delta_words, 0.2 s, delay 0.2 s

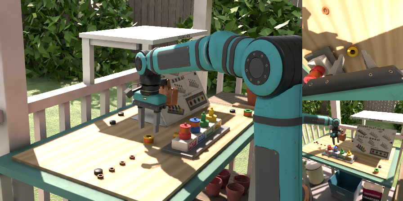R 2 447 1238, 0 100 -1, -77 0 64, 54. Base. Camera 517, 1 27 96, 100 -2 0

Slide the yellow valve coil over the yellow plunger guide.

R right 1 down 20 away 1 B500500500
